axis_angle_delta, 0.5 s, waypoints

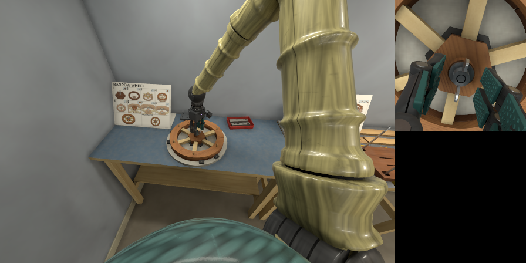R 691 -290 91, 1 0 -100, -43 90 0, 50. Base. Head -24 43. Camera 126 -36 646, 67 -30 -68, -41 -91 0

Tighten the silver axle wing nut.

position: 0.0 0.2 0.0; rotation: 0.01 0.04 1.00 1.4; gripper: 0.0
base: 0.0 0.0 0.0
